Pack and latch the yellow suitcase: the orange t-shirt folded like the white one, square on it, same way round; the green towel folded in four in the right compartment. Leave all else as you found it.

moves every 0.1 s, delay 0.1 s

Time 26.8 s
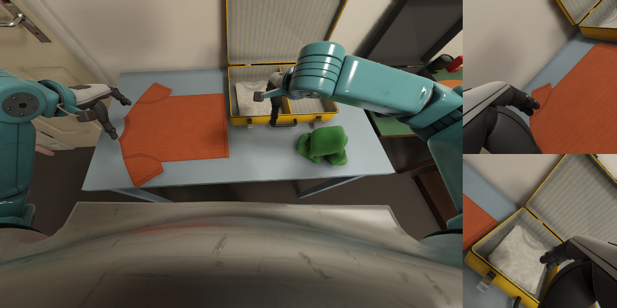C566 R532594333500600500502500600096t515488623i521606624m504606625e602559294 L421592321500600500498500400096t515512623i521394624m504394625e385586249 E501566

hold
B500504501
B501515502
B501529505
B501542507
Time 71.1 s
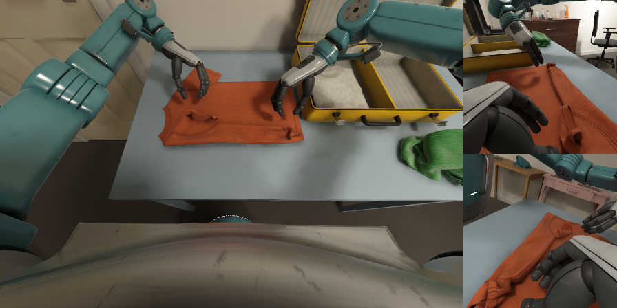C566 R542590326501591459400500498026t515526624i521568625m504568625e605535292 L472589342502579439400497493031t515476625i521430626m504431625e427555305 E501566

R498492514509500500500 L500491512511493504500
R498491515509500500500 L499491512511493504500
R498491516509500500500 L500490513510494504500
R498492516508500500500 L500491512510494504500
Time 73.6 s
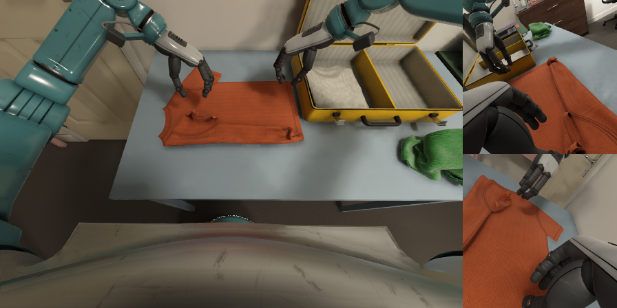C566 R543582347500599490411505545020t515530624i521564625m504565625e609524288 L475582335501596473400498493043t515482625i521424626m504424625e408559297 E501566

R503499508502516499500 L503503481501503499500
R503500508503515499500e500488497 L503504480
R503500508503515499500e499486497 L503505480
R503500507503516499500 L502507480
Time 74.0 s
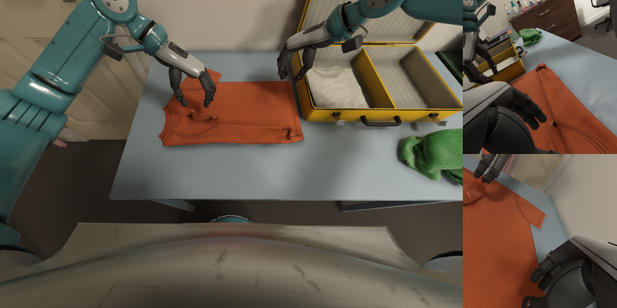C566 R544582350500600493424504564020t515529624i521564625m504564625e610520287 L477584326501597474400500498043t515482625i521424626m504424625e404562295 E501566

R503500507502516500500 L502508481
R503500508502515500500 L502509482
R504500508503515499500 L502509486
R503500507503516499500 L501509490
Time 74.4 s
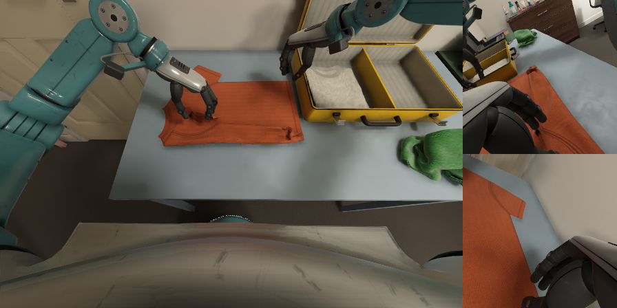C566 R545582354499600497440502580020t515529624i521564625m504564625e609515286 L478587318501597474400500497043t515482625i521424626m504424625e401565291 E501566

R502500507502516500500e497498501 L500508494
R503501508501516500500e497501503 L500509498
R504502508501516500500e495500504 L500510501
R504504509500516499500e494501505 L500512504
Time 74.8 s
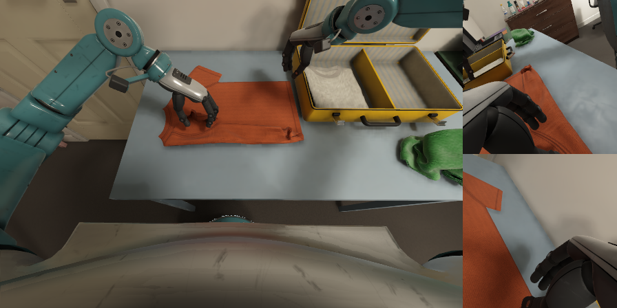C566 R547582357500600500459500591020t515529624i521564625m504564625e608514287 L478591316501597474400500497043t515482625i521424626m504424625e400567289 E501566

R504504508500516500500e492499506 L500510505
R504505507500516500500 L500509506
R504506507500515500500 L500507510
R503508507500511500500 L499505519
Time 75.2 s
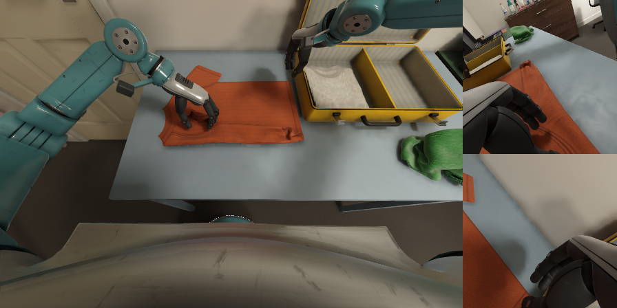C566 R549584360500600500481500598020t515529624i521564625m504564625e605513289 L478595317501597474400500498043t515482625i521424626m504424625e401568289 E501566

R503508506500507500500 L498503527
R502508504500505500500 L498502531
R501508503500504500500 L498501532
R501507502 L498501529
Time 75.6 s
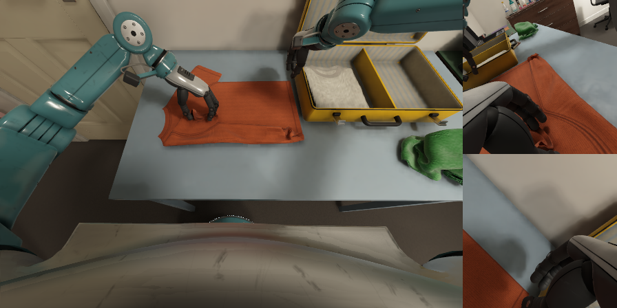C566 R550587363500600500495500600020t515529624i521564625m504564625e602515291 L477596329501596473400500498043t515482625i521424626m504424625e407567294 E501566

R501505502500502500500 L499500525
R501504501 L499500519
L499500513
R500502500500501500500 L499500507
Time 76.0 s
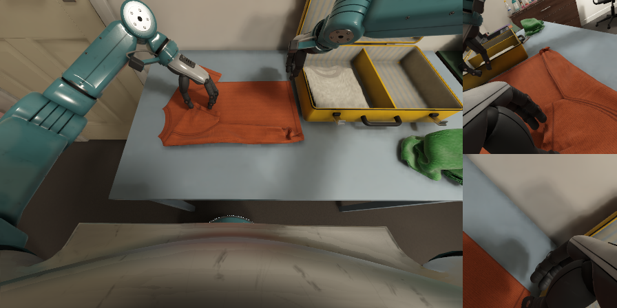C566 R550589363500600500497500600020t515529624i521564625m504564625e602516292 L477596338501596474400500498043t515482625i521424626m504424625e412565297 E501566

hold
hold
hold
L500498501501498501500t500493500i500506500m500505500
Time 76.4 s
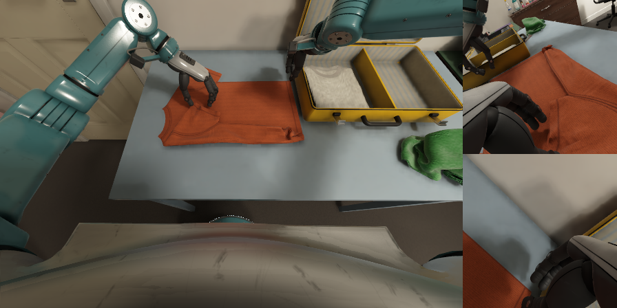C566 R550590363500600500498500600020t515529624i521564625m504564625e602516292 L477596340501597474400500498043t515482625i521424626m504424625e413564298 E501566

L499496504502496501500
R499501501 L499494507503493501500t500493500i500506500m500505500
R499502501 L498493510503491502500i500505500m500505500
R499503501 L498493515504489503500t500498499i500502499m500501500e495491501
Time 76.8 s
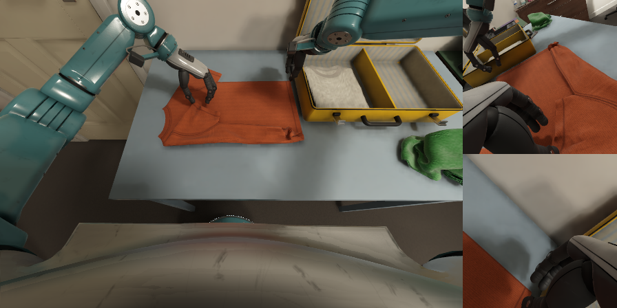C566 R550590364500600500498500600020t515529624i521564625m504564625e602516292 L476595342501597477400499490030t515475625i521430626m504429625e411563297 E501566

R499504502 L497493520505487503500t501493499i500505499m500502500
R499504502 L496494523506486503500t500499500i500501500m499500500
R499505501 L497497524505486502500t500496500i500503500m500502500
R500504500 L497499524505486502500t500503500i500499500
